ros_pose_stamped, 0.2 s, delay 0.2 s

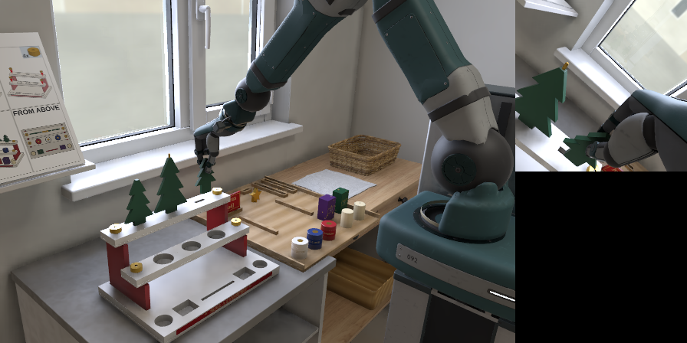R 92 -585 1062, 2 -8 -100, 1 -100 8, 0, tips 15 40 125, 16 58 126, 7 45 62. Base. Camera 769 205 1439, -69 -63 -35, -68 73 3
pose: {position: {x: 0.0915, y: -0.5846, z: 1.0620}, orientation: {x: 0.999, y: 0.004, z: 0.009, w: 0.042}}
gripper: {position: 0.0000}
thumb: {thumb_x: 0.0155, thumb_y: 0.0397, thumb_z: 0.1247}
index: {index_x: 0.0158, index_y: 0.0577, index_z: 0.1256}
middle: {middle_x: 0.0068, middle_y: 0.0449, middle_z: 0.0623}
base: {forward: 0.0000, left: 0.0000, turn_left: 0.000}

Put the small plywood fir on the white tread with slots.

pose: {position: {x: 0.0986, y: -0.6001, z: 1.0401}, orientation: {x: 0.999, y: 0.005, z: 0.010, w: 0.039}}
thumb: {thumb_x: 0.0172, thumb_y: 0.0504, thumb_z: 0.1213}
index: {index_x: 0.0179, index_y: 0.0467, index_z: 0.1214}
base: {forward: 0.0002, left: 0.0000, turn_left: 0.000}
